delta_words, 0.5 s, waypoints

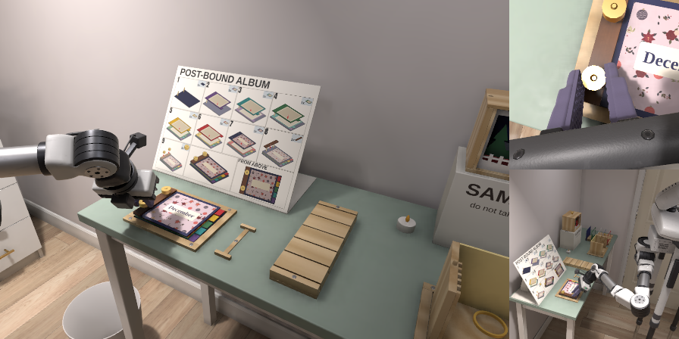R -246 428 629, 4 81 58, 100 0 -7, 22. Base. Camera 468, 0 48 88, 100 -1 0

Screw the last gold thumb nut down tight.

R right 0 tipnear 1 ccw 2 open 12 B500500500
